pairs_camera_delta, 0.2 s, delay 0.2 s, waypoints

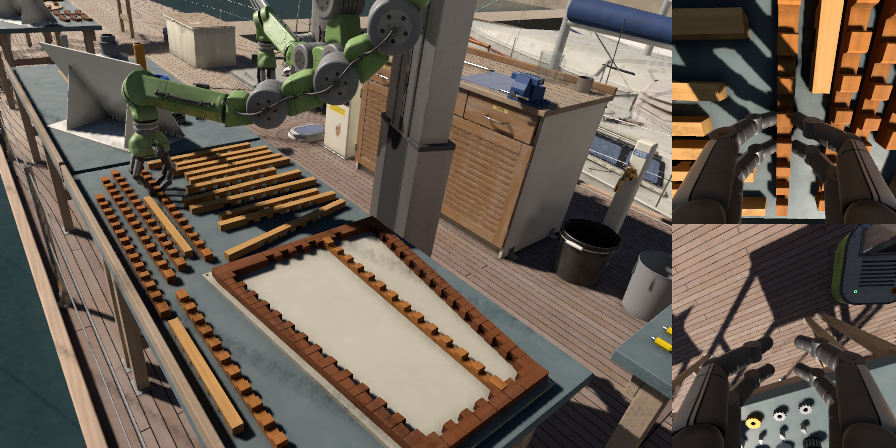R -265 -506 1823, -7 85 52, 29 52 -80, 23, tips 18 -19 146, 18 19 146, -18 19 146, -18 -19 146. L -480 -105 1269, -7 85 52, -81 26 -53, 13, tips 18 15 146, 18 -14 146, -18 -14 146, -18 15 146. Base. Camera 633, 7 -85 -52

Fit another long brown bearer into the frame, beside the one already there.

R: position x=+0 y=+0 z=+0 rotation rx=+0.0 ry=+0.1 rz=-0.1 grip=-1 thumb thumb_x=+0 thumb_y=-1 thumb_z=+1 index index_x=+0 index_y=+0 index_z=+0 middle middle_x=+0 middle_y=+0 middle_z=+0 ring ring_x=+0 ring_y=+0 ring_z=+0 | L: position x=+2 y=-29 z=-18 rotation rx=-0.5 ry=-0.4 rz=-0.3 grip=-13 thumb thumb_x=+0 thumb_y=-26 thumb_z=-14 index index_x=+0 index_y=+36 index_z=-24 middle middle_x=+0 middle_y=+36 middle_z=-22 ring ring_x=+0 ring_y=-36 ring_z=-22 | base forward=+0 left=+0 turn_left=+0.0
